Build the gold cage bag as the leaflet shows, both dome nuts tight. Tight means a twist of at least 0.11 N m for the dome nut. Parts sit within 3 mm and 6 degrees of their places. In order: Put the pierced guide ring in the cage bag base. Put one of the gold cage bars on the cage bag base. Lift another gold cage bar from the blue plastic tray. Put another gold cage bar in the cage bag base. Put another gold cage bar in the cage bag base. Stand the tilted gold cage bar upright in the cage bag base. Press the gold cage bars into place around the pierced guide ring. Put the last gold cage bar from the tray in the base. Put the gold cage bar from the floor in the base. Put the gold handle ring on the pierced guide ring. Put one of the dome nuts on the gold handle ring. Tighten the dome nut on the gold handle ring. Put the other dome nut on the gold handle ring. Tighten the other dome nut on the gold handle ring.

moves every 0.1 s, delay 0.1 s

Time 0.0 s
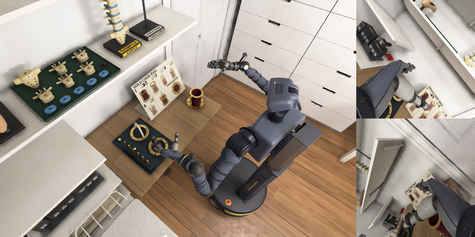C555 R562729517426496433433496574096t515488623i521606624m504606625r487607622l472604602e676779510 L484716374475499597597501525096t515512623i521394624m504394625r487393622l472396602e542796333

hold
B505500498
B518500492
B534500485
B546499479
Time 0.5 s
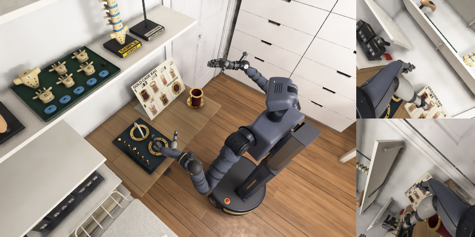C555 R561728521425496434434496575096t515488623i521606624m504606625r487607622l472604602e675779512 L482716378476498597597501524096t515512623i521394624m504394625r487393622l472396602e539796336

B552499477
R500501502 B550499478
B540499483
B525500489
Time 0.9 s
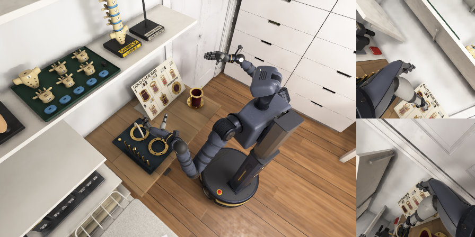C555 R556729544421496439439497579096t515488623i521606624m504606625r487607622l472604602e671779526 L467717407483499598598501517096t515512623i521394624m504394625r487393622l472396602e524796359

hold
hold
hold
hold
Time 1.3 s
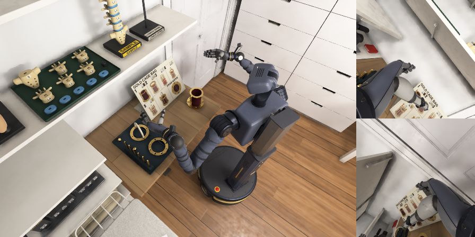C555 R556729547420496440440496580096t515488623i521606624m504606625r487607622l472604602e669779530 L466716411484499599599501516096t515512623i521394624m504394625r487393622l472396602e519796366

hold
hold
hold
hold
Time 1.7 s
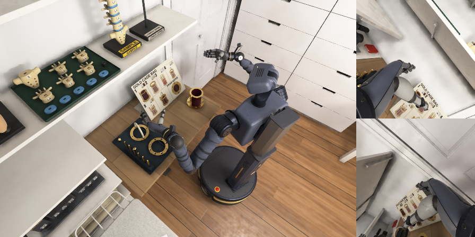C555 R556729548420496440440496580096t515488623i521606624m504606625r487607622l472604602e669779530 L466717412484499599599501516096t515512623i521394624m504394625r487393622l472396602e519796366

R500497500 L500497500
R500492501e500492500 L500492501e500492500
R500485500e500484499 L500485500e501485501
R501478499e500479500 L501479499e501479500
